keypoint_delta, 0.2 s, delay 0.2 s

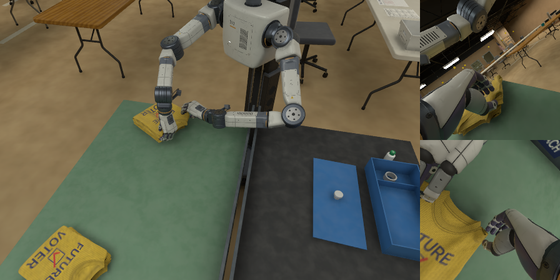R -228 900 937, -54 81 22, 64 57 -52, 21, tips 15 29 124, 21 65 125, 4 65 125, -13 65 122, -27 67 109. L -109 901 1080, -49 77 41, 59 64 -49, 21, tips 15 -29 124, 21 -65 125, 4 -65 125, -13 -65 122, -28 -67 109. Camera 1769, 0 71 70, 100 0 0

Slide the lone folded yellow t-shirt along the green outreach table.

R504477492507511489516509481t500500500i500500500m500500500r500500500l499500501 L517476488509508493502505498t500500500i500500500m500500500r500500500l500500500
